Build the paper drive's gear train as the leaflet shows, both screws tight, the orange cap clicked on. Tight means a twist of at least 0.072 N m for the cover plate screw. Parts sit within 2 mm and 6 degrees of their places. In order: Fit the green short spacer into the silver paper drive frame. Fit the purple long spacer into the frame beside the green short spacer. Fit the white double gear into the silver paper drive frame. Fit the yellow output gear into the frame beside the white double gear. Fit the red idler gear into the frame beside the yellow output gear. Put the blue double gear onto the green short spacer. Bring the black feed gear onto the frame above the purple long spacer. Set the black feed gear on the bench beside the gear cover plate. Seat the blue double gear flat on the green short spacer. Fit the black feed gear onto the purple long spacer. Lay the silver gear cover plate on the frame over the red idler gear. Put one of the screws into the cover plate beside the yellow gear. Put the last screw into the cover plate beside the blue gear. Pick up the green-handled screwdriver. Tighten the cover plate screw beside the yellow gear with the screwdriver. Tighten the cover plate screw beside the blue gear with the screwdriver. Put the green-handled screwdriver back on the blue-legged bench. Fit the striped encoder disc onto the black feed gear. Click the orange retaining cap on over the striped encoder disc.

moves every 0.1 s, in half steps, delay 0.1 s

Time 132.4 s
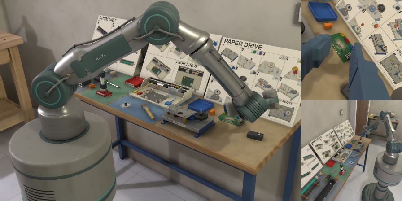C527 R574655533507545589598481502035e501561488

R570544466501516498500
R553534473501514496500
R537524482501510496500
R517510492
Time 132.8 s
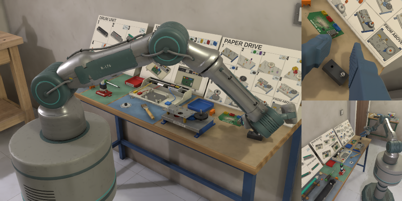C527 R589664526517544588598480491035e507574484

hold
hold
hold
hold
